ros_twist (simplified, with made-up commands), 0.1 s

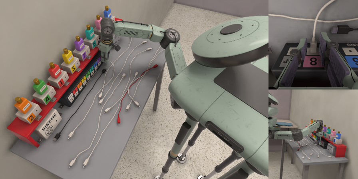R 757 83 50, 14 6 -99, -41 91 0, 25. Base. Camera -11 537 894, 45 -40 -80, -67 -74 0

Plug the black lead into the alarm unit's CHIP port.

twist: {linear: {x: -0.023, y: -0.009, z: 0.062}, angular: {x: 0.00, y: 0.00, z: 0.00}}
gripper: {position: 0.028}
cmd_vel: {linear: {x: 0.000, y: 0.000}, angular: {z: 0.00}}
